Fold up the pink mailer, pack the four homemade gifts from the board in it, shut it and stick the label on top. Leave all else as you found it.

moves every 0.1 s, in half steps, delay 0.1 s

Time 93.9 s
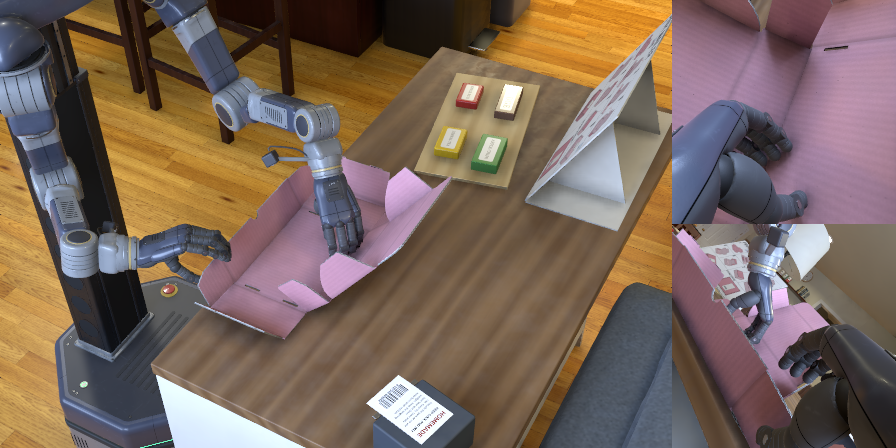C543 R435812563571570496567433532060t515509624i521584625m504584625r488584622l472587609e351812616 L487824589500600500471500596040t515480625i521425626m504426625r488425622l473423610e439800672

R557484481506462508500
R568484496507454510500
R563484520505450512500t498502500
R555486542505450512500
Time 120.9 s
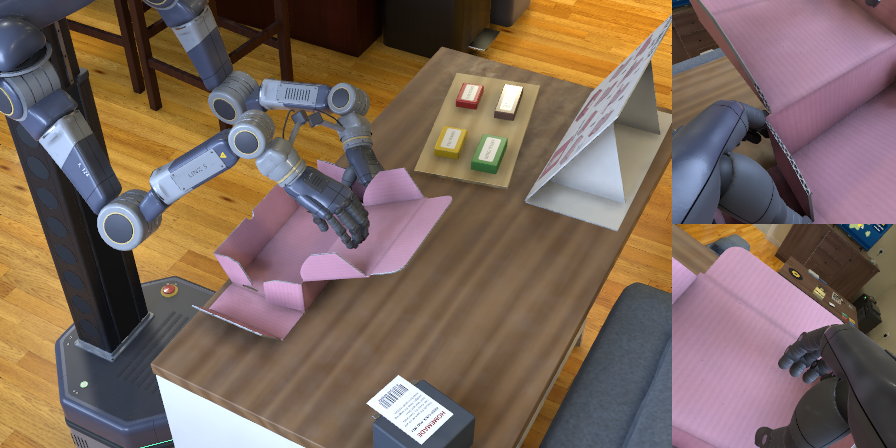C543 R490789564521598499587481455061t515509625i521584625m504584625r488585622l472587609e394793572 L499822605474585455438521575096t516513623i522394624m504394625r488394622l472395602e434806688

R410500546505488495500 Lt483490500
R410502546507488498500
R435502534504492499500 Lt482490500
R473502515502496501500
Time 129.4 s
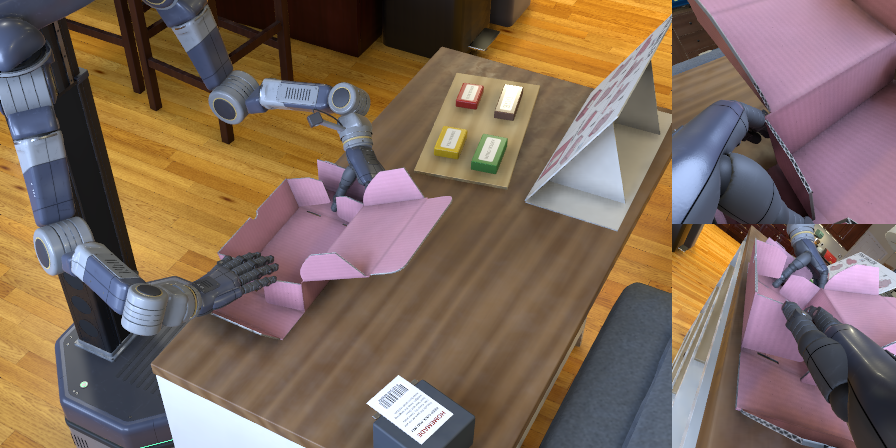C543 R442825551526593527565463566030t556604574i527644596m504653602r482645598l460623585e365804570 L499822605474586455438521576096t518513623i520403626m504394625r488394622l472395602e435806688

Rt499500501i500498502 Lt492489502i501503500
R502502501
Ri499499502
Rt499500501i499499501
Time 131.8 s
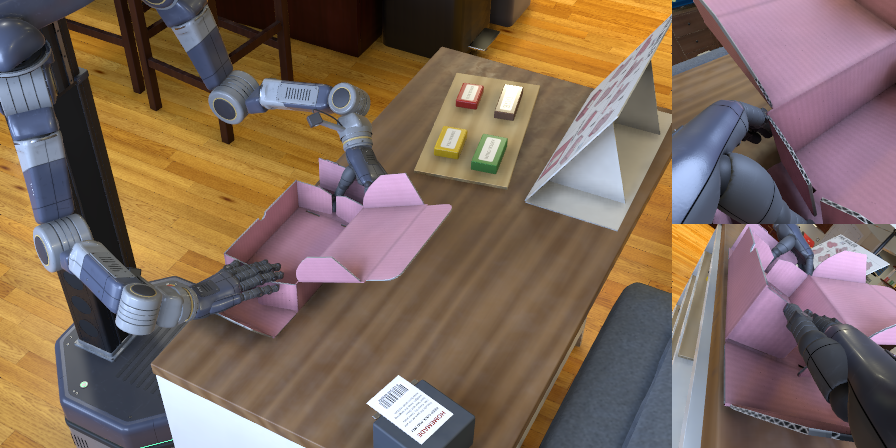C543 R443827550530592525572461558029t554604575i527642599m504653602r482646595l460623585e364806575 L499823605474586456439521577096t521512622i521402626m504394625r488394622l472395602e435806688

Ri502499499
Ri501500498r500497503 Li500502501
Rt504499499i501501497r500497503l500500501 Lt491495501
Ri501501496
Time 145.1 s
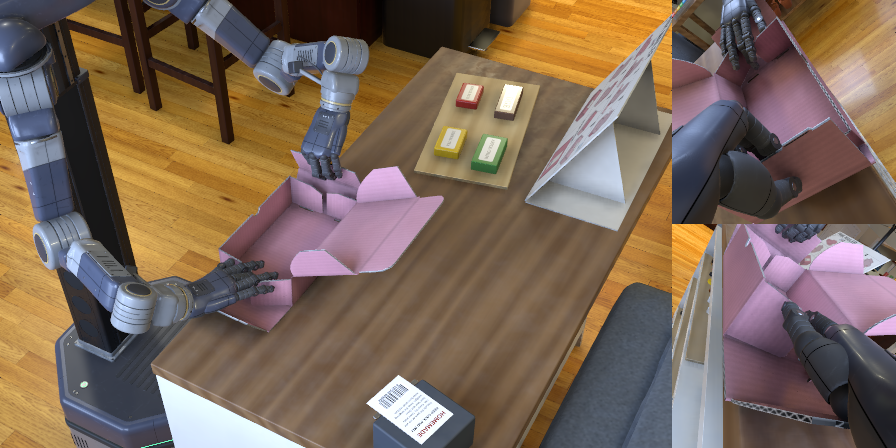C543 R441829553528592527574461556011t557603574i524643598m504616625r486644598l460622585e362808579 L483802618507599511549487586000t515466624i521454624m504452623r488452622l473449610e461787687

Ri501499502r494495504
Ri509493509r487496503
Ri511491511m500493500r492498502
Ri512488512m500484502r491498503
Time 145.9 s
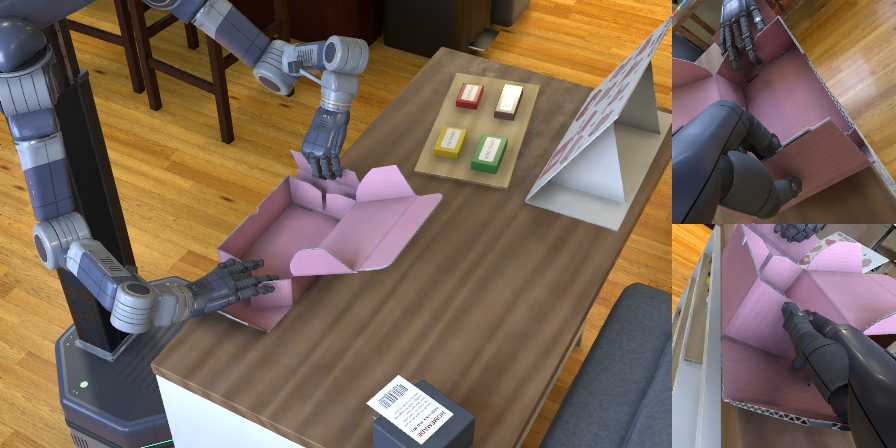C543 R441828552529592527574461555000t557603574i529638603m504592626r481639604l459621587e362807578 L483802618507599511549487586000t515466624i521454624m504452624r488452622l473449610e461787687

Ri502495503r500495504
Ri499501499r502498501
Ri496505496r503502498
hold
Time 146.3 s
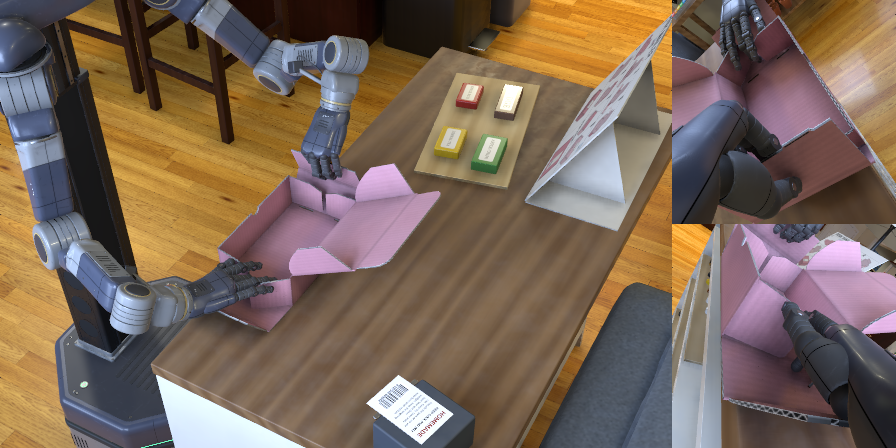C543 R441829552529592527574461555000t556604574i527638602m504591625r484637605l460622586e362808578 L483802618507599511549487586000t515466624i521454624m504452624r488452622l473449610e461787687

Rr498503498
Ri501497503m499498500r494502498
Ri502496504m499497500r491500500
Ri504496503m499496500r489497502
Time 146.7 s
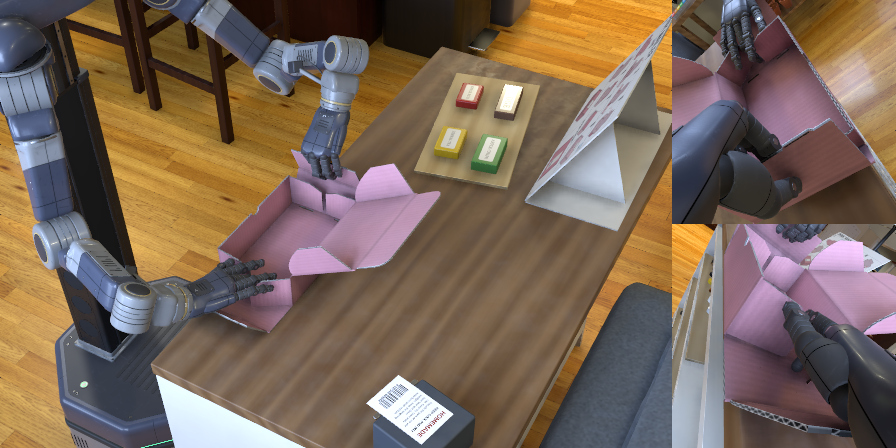C543 R441829553529592526573461556000t556604574i525643598m504592625r486642601l460622585e362808579 L484802618507599511549487586000t515466624i521454624m504452624r488452622l473449610e461787687

R498514506i505495505m500496500r489494505l506501499
R498518506i505494505m500495500r491492507 Lm500501499l501503499
R498518506
Ri499500501m500498500r507499501
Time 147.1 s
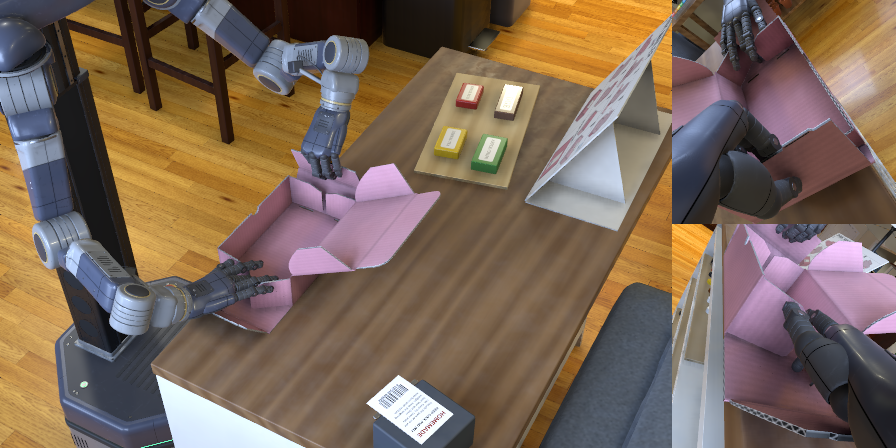C543 R441829552530592526573460555000t556604574i527641600m504592625r479640602l459622585e362808579 L484802618507599511549487586000t515466624i521454624m504452624r488452622l473449610e461787687

Ri498498503r512500500
R500516508m500497500r513500499
Ri501494506m501495502r507499499
R500500500500500500500i504495505m501495503r497499500 L500500500500500500500
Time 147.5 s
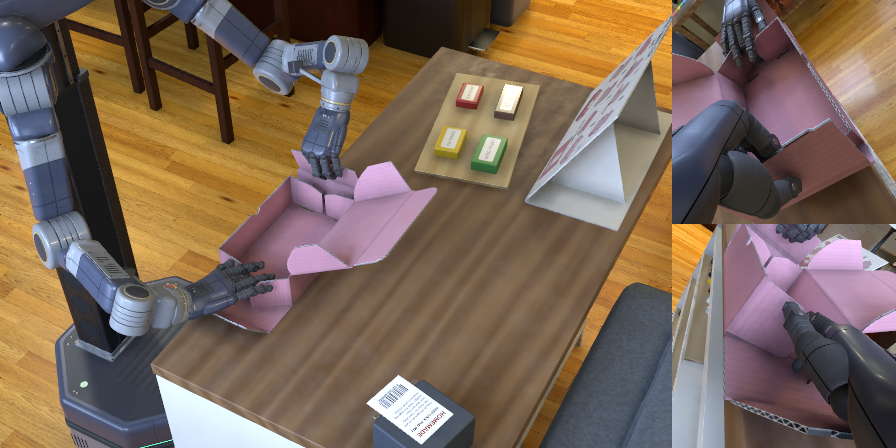C543 R441829552530592527573460556000t556604574i523641600m504592624r491640602l462622585e362808579 L484802618507599511549487586000t515466624i521454624m504452623r488452622l473449610e461787687

Ri507495505m501494504r487500500
Ri509498502r487501501
Ri507501498m498498500r487497504
Ri504503496m497499498r487494506
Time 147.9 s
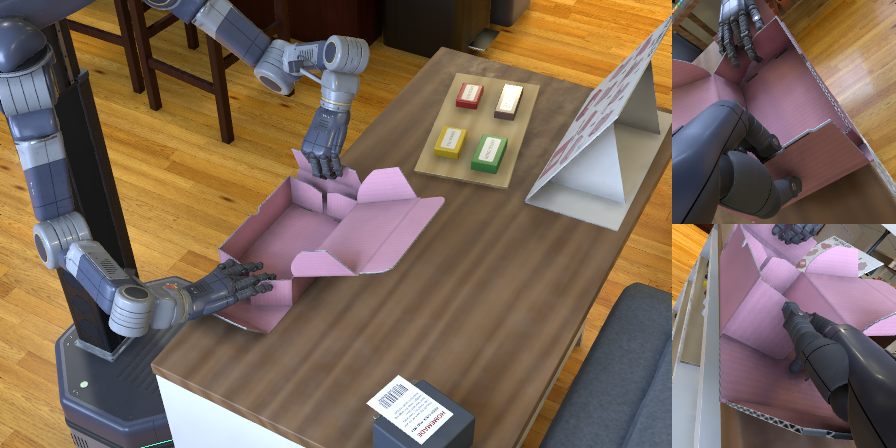C543 R441829552531591527573458554000t556603574i528638603m505589628r485641601l462622585e362808579 L484802618507599512549486586000t515466624i521454624m504451623r488452622l473449610e461787687

Ri500504495m496504496r488492507
R498510508496496505500i494504496m497507496r492492507
R496518513495492509500i489501498m500504498r499496503
R498524516495490511500i487497503m502500501r505504496
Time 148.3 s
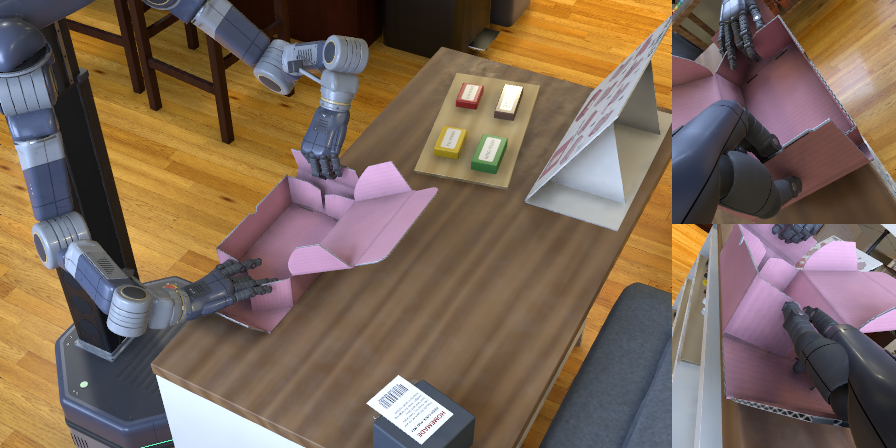C543 R440829552532591527573459554000t556603574i529643597m501592624r477638605l460621585e361808579 L483802618507599512549486586000t515466624i521454624m504451623r488452622l473449610e461787687

R498522514i491493507m503497502r510506493
Ri499494508r511505493 Lt502473489l500503498
R499518512497494510500i510493508m504494504r508503494
R499518512i512493508m505492504r501498501 L500502500
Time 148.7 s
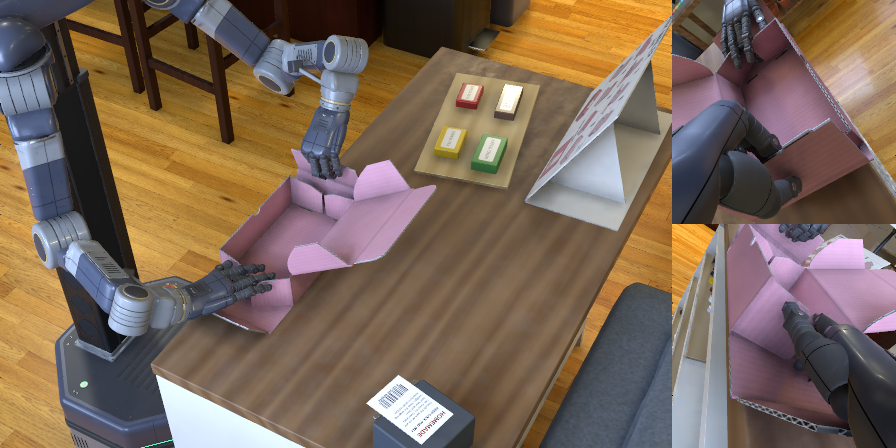C543 R440830552530592526572460556000t556603574i516641599m502593623r488644598l462624583e361808579 L483802618507599512549486586000t515466624i521454624m504451623r488452622l473450609e461787687

Ri512491509m506492504r494493507
Ri512493507m505491503r494494507
Ri512494504m504491502
Ri510493506m501491500r496492509
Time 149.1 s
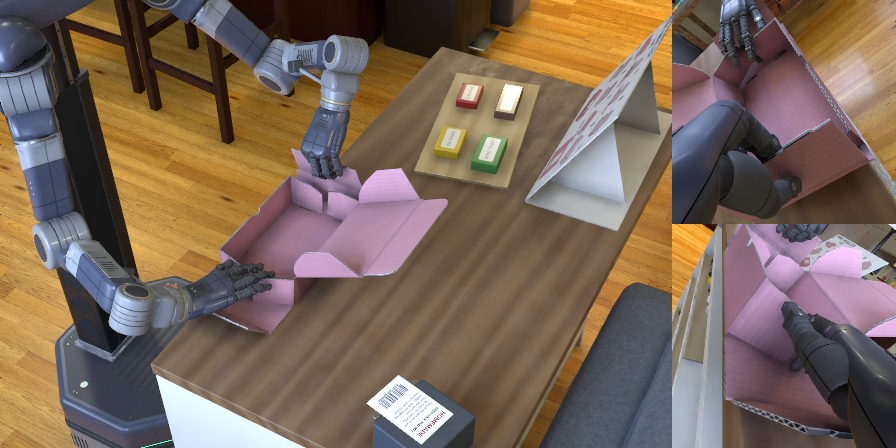C543 R441829552530592526573460556000t557603574i525640602m506591627r488642599l464622585e362808579 L483802618507599512549486586000t515466624i521454624m504451623r488452622l472450609e461787687

Ri507497503m498492498r492493508
Ri504500500m495496498r487494507
Ri501503497m493500497r487493507
Ri499502497m493502496r488490509 Ll502503499
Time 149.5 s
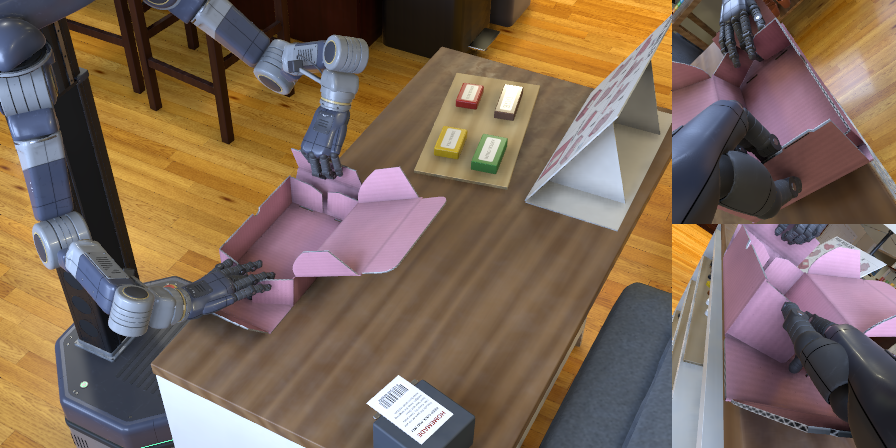C543 R440829552531591527572459556000t556603574i526643598m504589626r484643600l462622586e361808579 L483802618507599512549486586000t515466624i521454624m504451623r488452622l472450609e461787687

Ri498499501m495502497
Ri500497504m500503499
Ri504495506m504502502
Ri508493508m505500502
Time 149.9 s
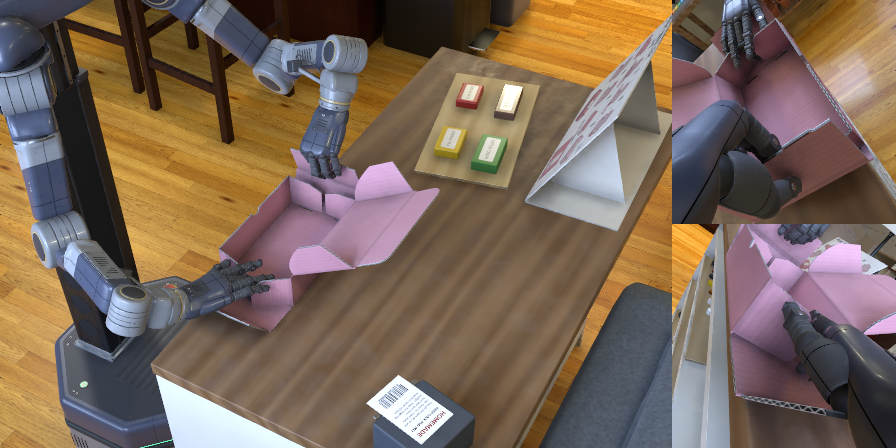C543 R439829553531591526572459556000t556603574i519645595m499591623r482641602l461621586e361808579 L483802618507599512549486586000t515466624i521454624m504451623r488452622l472450609e461787687

Ri512489511
Ri511486513m504496502
Ri511486512m504494503
Ri509489510m503493503
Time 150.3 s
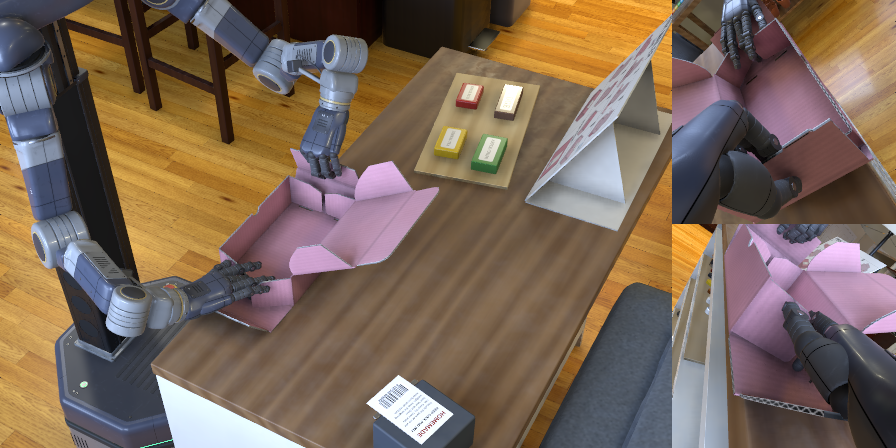C543 R440829552532591526572459555000t556603574i525639602m505592625r480639604l461621586e361808579 L483802618507599512549486586000t515466624i521454624m504451623r488452622l473450609e461787687

Ri506492507m501493501
Ri502494506m499493499r493493505
Ri498496505m497494498r492493506 Lt498497498i500495502m500493502r500493502l497493501
Ri495497503m495497497r491492506 Lt495516500m500494500r501494500l496490502
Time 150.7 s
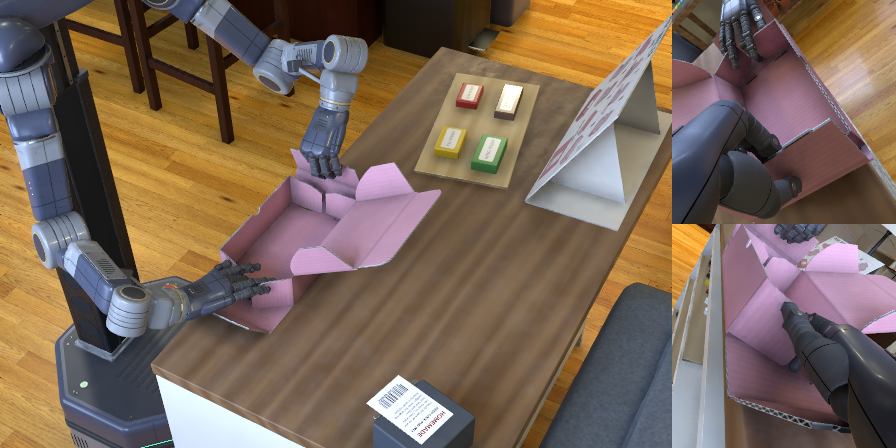C543 R440829552531591527573459555000t557603574i526638603m506589627r479637605l460620587e361808579 L483802618507599512549486586000t515466624i521454624m504451623r488452622l472450609e461787687

Ri495494505m495500497 Lt495519501i500492503m500494501r501490503l496490502
Ri498496504m496503497 Lt495523501i500490503m500488505r500488504l497490502
Ri505501499m504504502r494493504 Lt498519499i501488502m500488504r499488503l498489501
Ri510504495m504503502r493492505 Lt500515499i501488502m500488504r499488503l498489500
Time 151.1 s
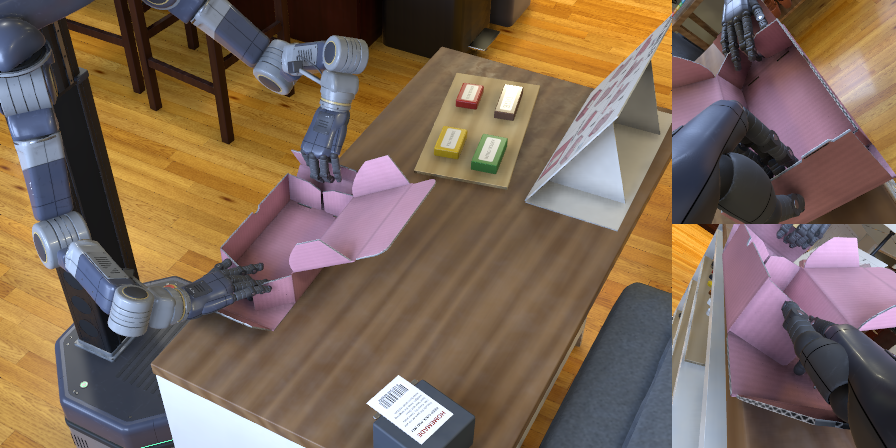C543 R440829553531591527572459556000t557603574i519640601m500589623r475635607l459621586e362808579 L483802618507599511549487586026t510485625i521445627m504443626r489441625l468438611e461787687

Ri513504494m503500502r493492505 Lt500502499i501488502m500488503r499488502l499489500
Ri513504494m502497502 Lt499492500i500488502m500488503r499488501l500489499
Ri509503495m501494502 Lt499489500i500487501m500487502r499487501l500489499
Ri503501499m500491502 Lt502483500i500488500m500487502r499487500l501489498
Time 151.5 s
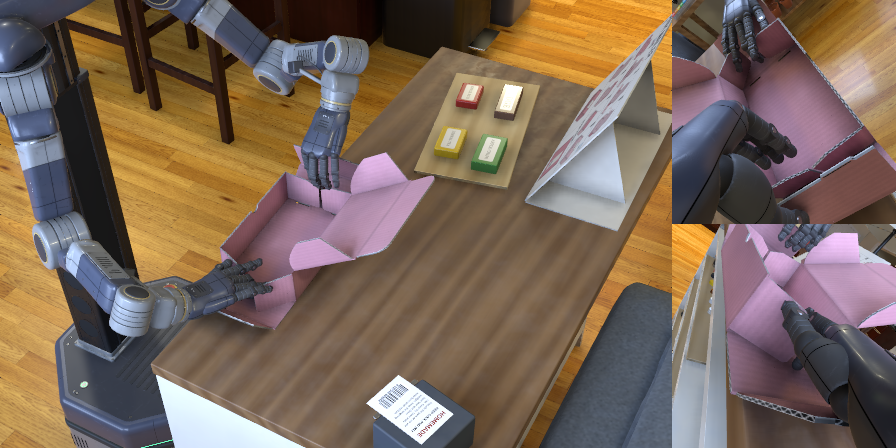C543 R440829552530592527572460556002t558603574i530646594m505593625r471632610l459622585e362808579 L484802618507599511549487586051t509492624i522428629m504424631r487424628l467422611e461787687

Lt504482499i501489500m500487501r500487500l500489497
Lt505483498i501489499m500487500r500487499l499490497
Ri488488513m499497500 Lt504491498i501489498m500487499r499487498l498490497
Ri486488513m499495500 Lt502503500i501489499m500487499r499487497l497491496
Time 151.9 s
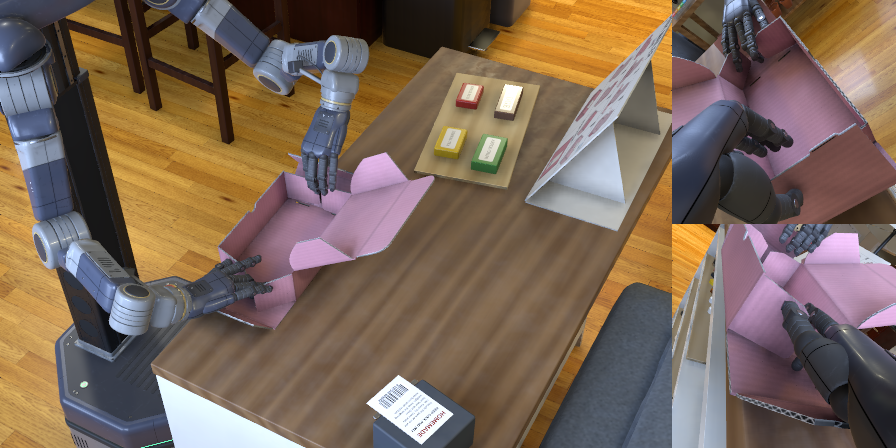C543 R440829553530592526572460557001t558603574i530646593m504593625r471631610l458621585e362808579 L484802618507599511549487586046t513473623i522416629m504407632r487406628l466408608e461787687

Ri486487512m499493500 Lt500514500i501490498m500487498r499488497l497491496
Ri491485511m500490500 L499500502t499515500i501489497m500487497r499488496l497491495
Ri498487510m500488500 L501500504t496512501i501488497m500487497r499488495l497491495
Ri508492507m500486501 Lt496503501i501488497m500487496r499489495l497493495
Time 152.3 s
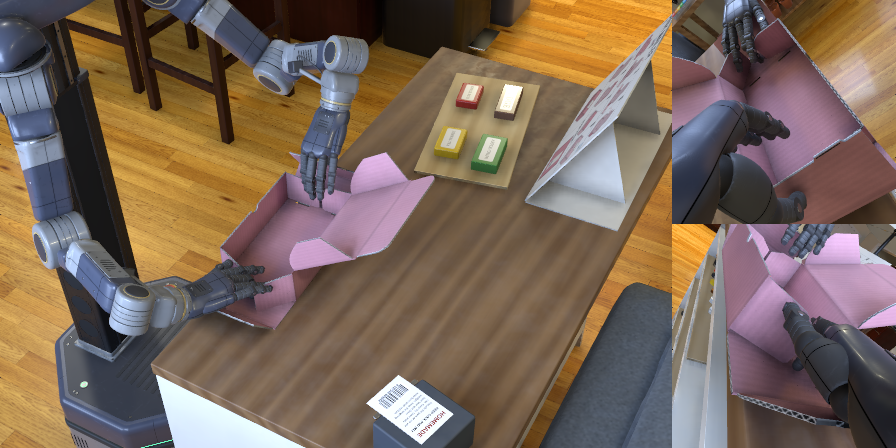C543 R440829553530592526572460557000t556604574i513634606m504593625r471631610l458622585e362808579 L483802618507599511549487586073t514485623i524403627m504391630r485391624l463396603e461787687

Lt496499501i501488496m500487495r499489495l498494495
Lt498497500i501488495m500490495r499489494
Ri506507495m500499500 Lt500496500i501490495m500491495r499492495
Ri510508493m500498500 Lt504494500i501490495m500491495r499494496
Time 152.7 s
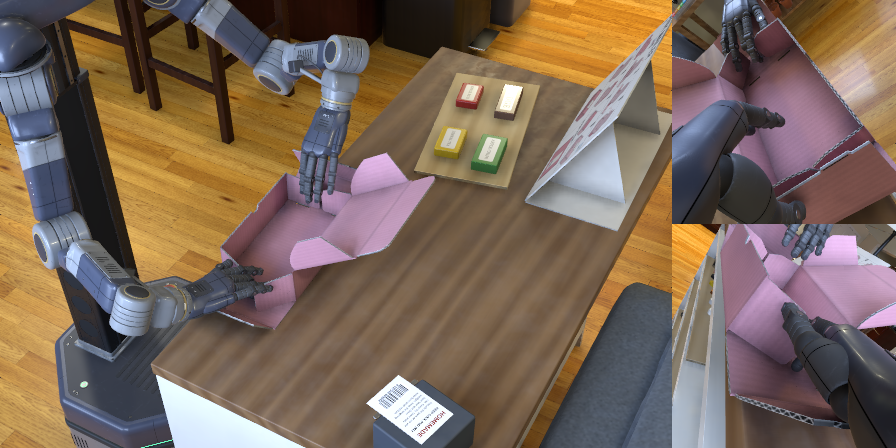C543 R440829553530592527572460557000t557603575i518632608m504592626r471630611l458621585e362808579 L484802618507599511549487586089t510487624i525390623m504376625r484378618l461392600e461787687

Ri514509491m499497499 Lt506494500i501491495m500491495r499493495
Ri514504494m499494500 L500502521488498505500t506495499i501491495m500491494r500494495
Ri514503496m498492500 L502510552469492516500i501491494
Ri508500499m497489501 L504516574456490525500t500501500i501492495
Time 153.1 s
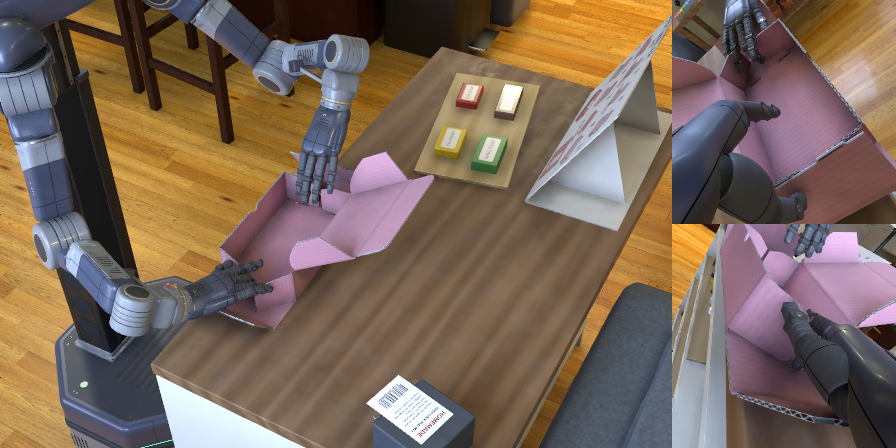C543 R440830552529592527572460556001t557603574i527644596m505594624r471630611l459622584e362808579 L484802619505600508548491587093t515481624i526379617m504365618r483369611l461392599e460789689

Ri501497504m497488502 L505520580451490526500t495503500i500492494m500498498l500496497
L505532566451490526500r500499499l502496497
Ri491491510m501498500 L504550538452490524500t495507499i499495496l503496497
Ri488488513m502497500 L500558515457492521500t496510499i499497498m500499499l503496497
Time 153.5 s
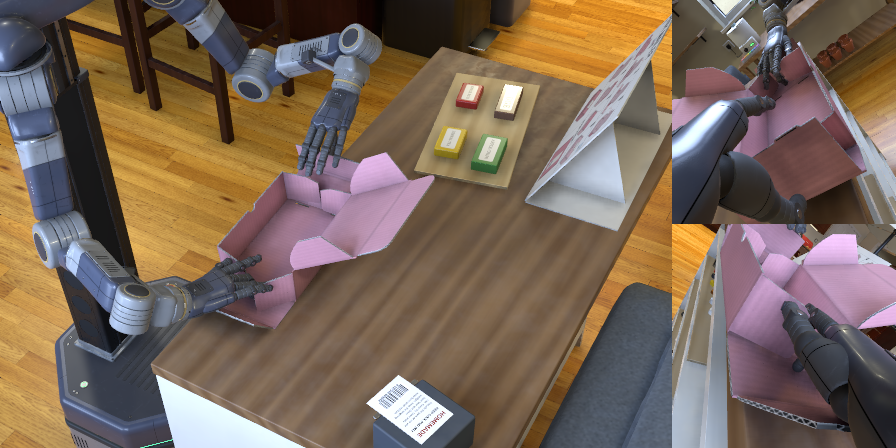C543 R440829553529592527572460557001t557603574i528646594m503592625r471630611l458621585e362808579 L484808635486593466538537585096t511483623i526370610m504361615r484367609l463389598e440804701

Ri487487512m503496500 L496556499464496517500t497510499r501499499l502496497
Ri491486511m503493501 L490534485474498511500t498508500l502496497
Ri498488510m502491501 L483504472484500506500t501506501i499499499l502496497
Ri507492507m501489502 L482480468488502505500t503506501l502497497
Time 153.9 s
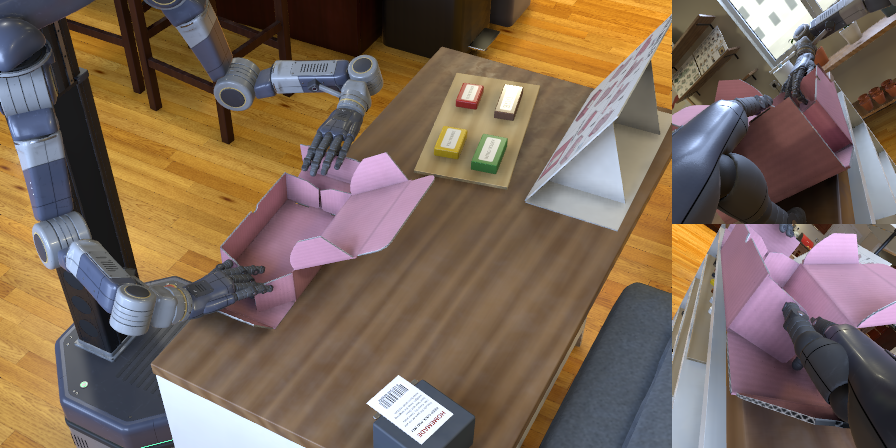C543 R440829553530592526572461557000t556603574i514634606m505593625r471630611l458622584e362808579 L482817632478579444530561574096t508495623i525368609m504361614r484366608l466385594e434807700

Ri512498503m501488502 L483466470491502504500t504506501l500497497
L483464472491502504500t504507501i500498498l498498498
L481470470491504504500t503510499
Ri503506494m497497499 L479478465493508504500t499507499l498500500
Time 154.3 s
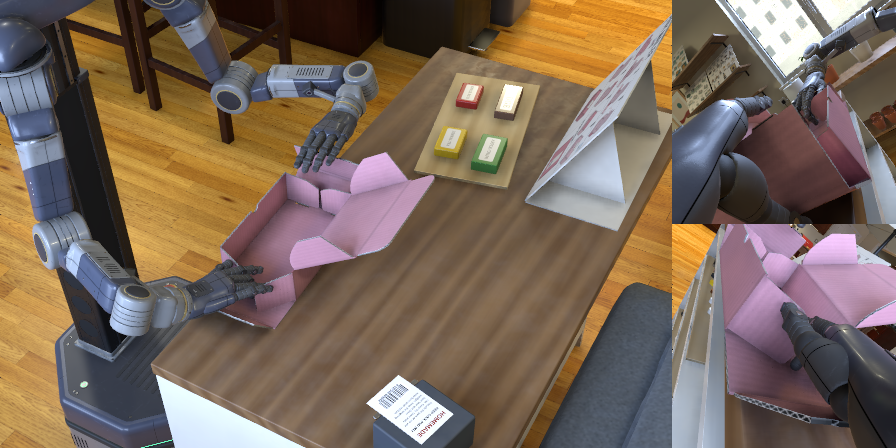C543 R440829552530592527572460557000t558602575i522635606m506592626r470629612l459622585e362808578 L478810625474574438529567568096t512504624i524368609m504361614r485366608l466382591e434807698

Ri503508491m495496498 L475486462495508503500t498503499i501497497
Ri504509490m494494498 L480494467495506503500
Ri504504496m495491499 L490498485498504501500
Ri503496505m498488501 Li500496497
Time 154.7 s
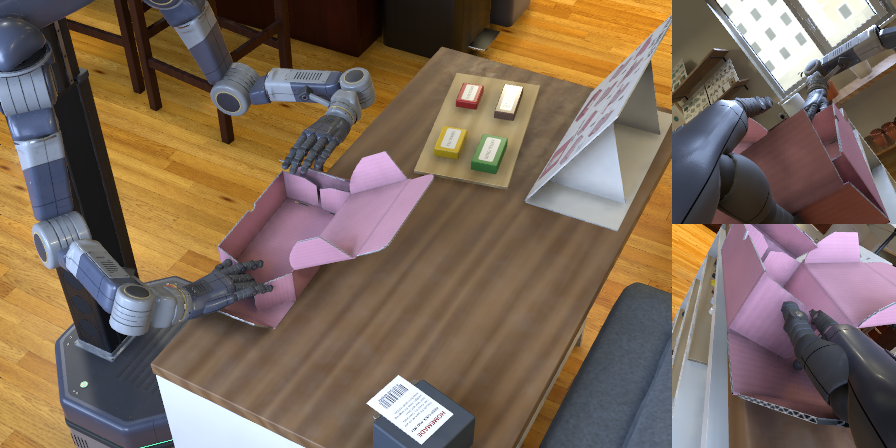C543 R440830553529592527572460557001t557603574i523644596m502594624r470630611l458623584e362808579 L474807618470571437531570564096t511511622i525369609m504361614r485366608l465382591e434807696

Ri502493509m501489502
Li500498498
Ri499494506m503498501 Li500502501
Ri499491509m505497502
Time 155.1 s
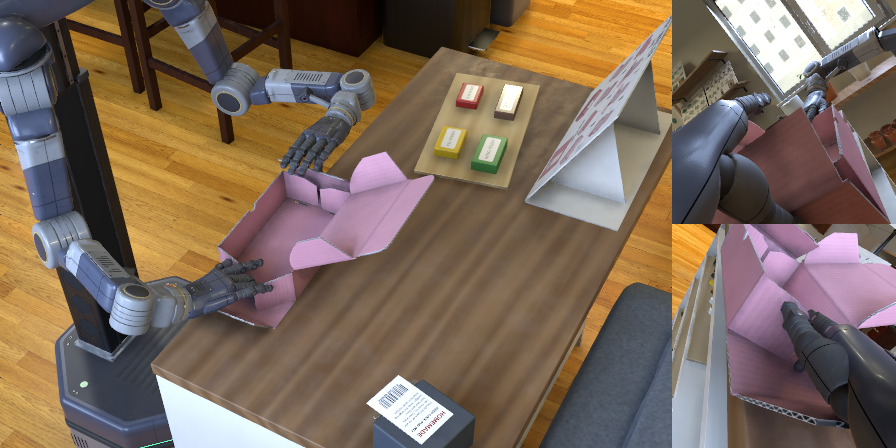C543 R440829553530592527572460557000t557603574i524643598m502592624r471629611l458622585e362808579 L474807618469571437531570564096t511512622i525365607m504361614r485366608l465382591e434807696

Ri499489510m506495502 Lt497501500i500501501
Ri500488510m507492503
Ri502491508m506490503
Ri504496504m502489502 L500500500t498499500
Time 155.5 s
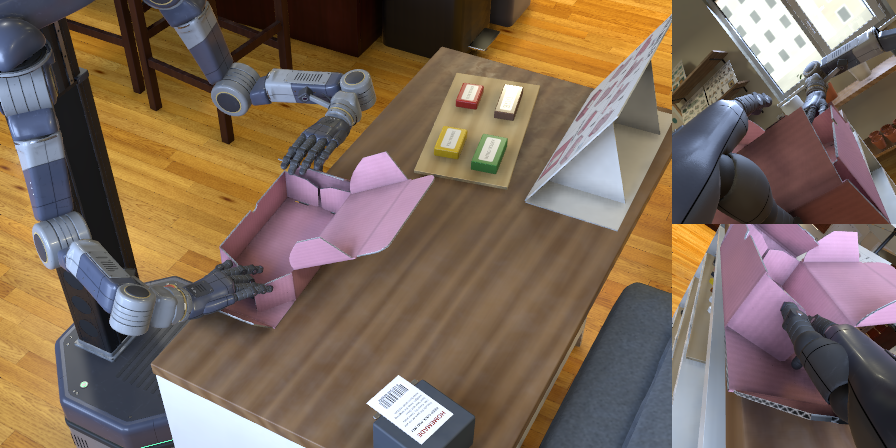C543 R440829552530592526572461557000t558603575i521633607m506594625r471629612l459622585e362808579 L474807618469571437531570564096t508513622i525367608m504361614r485366608l465382591e434807696

Ri505499502m500487501 Lt497498500
Lt496497500
Lt496497500
Ri500503497m496496499
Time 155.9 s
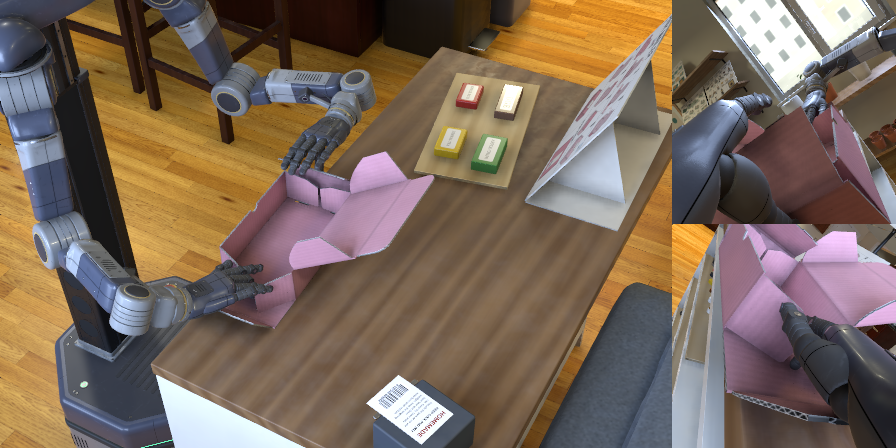C543 R440829552530592526573460556000t558602575i523638604m507593626r471628612l459622585e362808579 L474807618469571437531570564096t506513621i525367608m504361614r485366608l465382591e434807696

Ri500505494m494494498
Ri500505494m493493498
Ri502505494m494489498
Ri504505494m497486499
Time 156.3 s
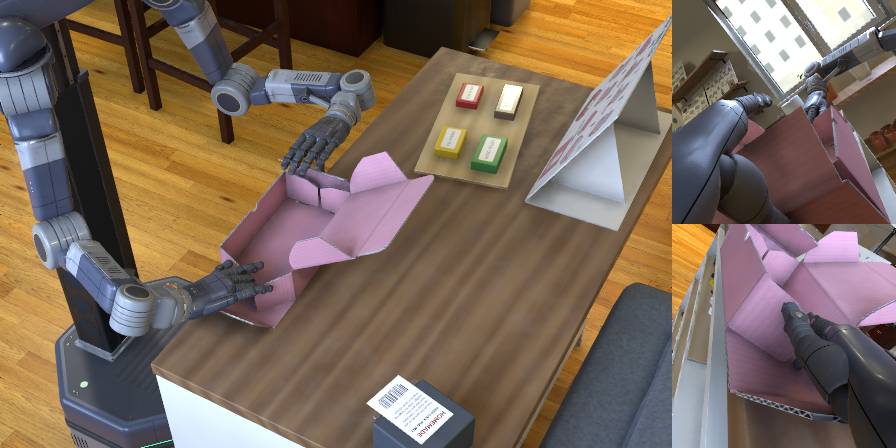C543 R440830553529592527573460556000t557603574i521643598m501594624r470629612l458623584e362808579 L474807618469571437531570564096t504512621i525367608m504361614r485366608l465382591e434807696

Ri506504495m501486501 Lt500499501
hold
hold
Ri496488514m506496502 Lt499498500
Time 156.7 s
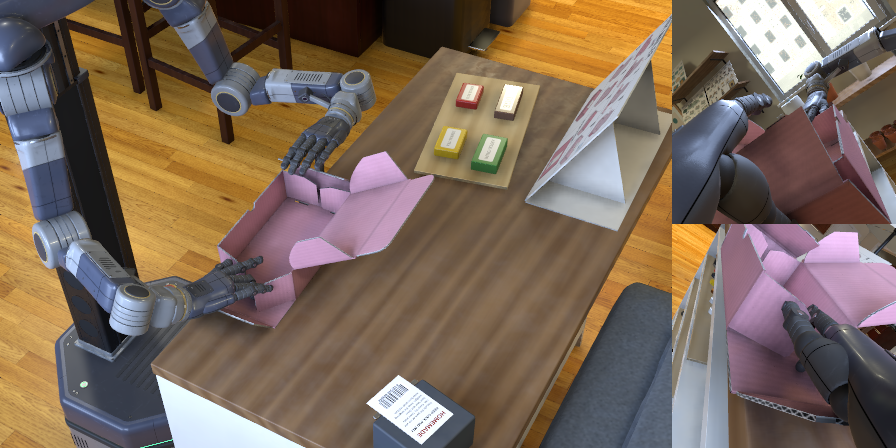C543 R440830553530592526572460557002t557603574i526648592m500593624r470628612l458623584e362808579 L474807618469571437531570564096t504513621i525367608m504361614r485366608l465382591e434807696

Ri493488514m508494503 Lt511499502i499507506m500514507r502515509l503506505
Ri492487513m507492504 L499490496498500499500t513499502i496523514m500533511r503525513l507513510
Ri496489510m507492504 L500478492498500501500t514499502i497522513
Ri500492507m505491503 L495478488497500503500i498518509r501513505l504508506
